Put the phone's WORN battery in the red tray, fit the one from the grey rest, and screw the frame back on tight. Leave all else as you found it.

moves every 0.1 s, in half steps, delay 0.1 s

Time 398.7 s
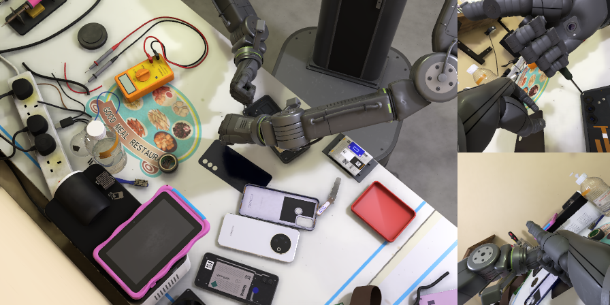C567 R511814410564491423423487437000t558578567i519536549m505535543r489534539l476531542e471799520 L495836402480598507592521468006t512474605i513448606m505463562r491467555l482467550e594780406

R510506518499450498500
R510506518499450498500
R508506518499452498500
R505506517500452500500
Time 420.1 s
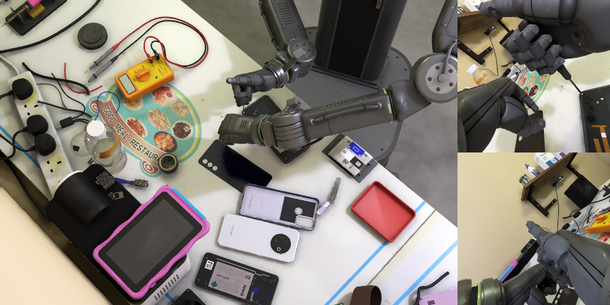C567 R501813406485491402402487516000t558578567i519536549m505535543r489534539l476531542e509817515 L495836402480598507592521468006t512474605i513448606m505463562r491467555l482467550e594780406

R525504507500434500500e393466539
R526504511500428500500
R528504514499422498500
R527504517497418499500
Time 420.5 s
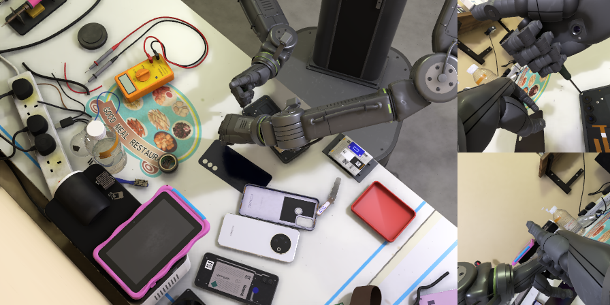C567 R506813407525491404404487476000t558578567i519536549m505535543r489534539l476531542e490811521 L495836402480598507592521468006t512474605i513448606m505463562r491467555l482467550e594780406

R526504520497416499500
R525504522499416498500
R521504524500418500500
R516504523502420499500
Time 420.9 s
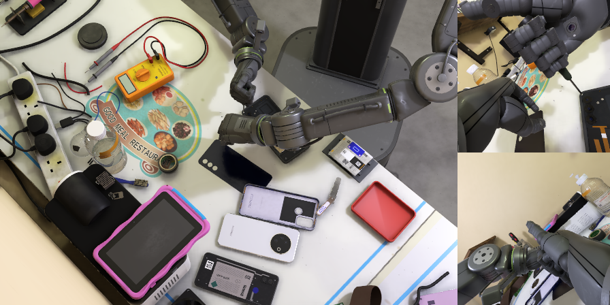C567 R512813411567490427426486434000t558578567i519536549m505535543r489534539l476531542e469798519 L495836402480598507592521468006t512474605i513448606m505463562r491467555l482467550e594780406

R512504523502426499500
R509504522502434499500
R507504521502442499500
R504504520499448498500
